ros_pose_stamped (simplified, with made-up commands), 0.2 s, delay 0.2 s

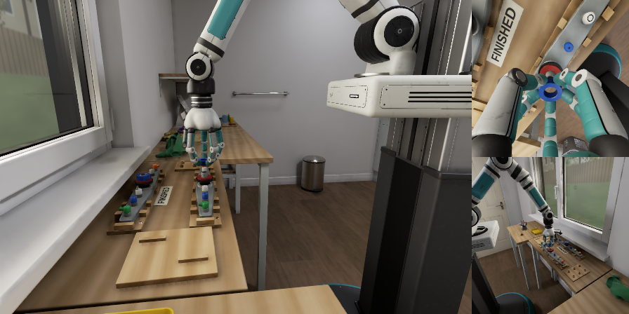R 536 33 107, 0 0 -100, -99 17 0, 30, tips 0 -21 146, 20 -7 147, 14 19 146, -14 20 146, -22 -7 146. Base. Camera 381 732 300, 8 -96 -25, -100 -9 0
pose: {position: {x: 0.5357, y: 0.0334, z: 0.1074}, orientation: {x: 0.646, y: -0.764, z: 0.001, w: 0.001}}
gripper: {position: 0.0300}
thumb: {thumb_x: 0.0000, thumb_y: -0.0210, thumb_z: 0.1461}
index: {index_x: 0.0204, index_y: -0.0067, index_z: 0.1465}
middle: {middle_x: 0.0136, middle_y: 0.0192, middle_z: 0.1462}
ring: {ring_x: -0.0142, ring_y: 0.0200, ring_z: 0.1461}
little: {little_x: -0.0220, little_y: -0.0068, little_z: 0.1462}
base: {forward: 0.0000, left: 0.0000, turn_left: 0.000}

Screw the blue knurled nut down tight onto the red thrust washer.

pose: {position: {x: 0.5358, y: 0.0326, z: 0.0803}, orientation: {x: 0.645, y: -0.764, z: 0.001, w: 0.000}}
gripper: {position: 0.0151}
thumb: {thumb_x: 0.0000, thumb_y: -0.0086, thumb_z: 0.1394}
index: {index_x: 0.0032, index_y: 0.0001, index_z: 0.1365}
middle: {middle_x: 0.0042, middle_y: 0.0034, middle_z: 0.1371}
ring: {ring_x: -0.0042, ring_y: 0.0041, ring_z: 0.1363}
little: {little_x: -0.0051, little_y: 0.0002, little_z: 0.1363}
base: {forward: -0.0001, left: 0.0002, turn_left: 0.000}
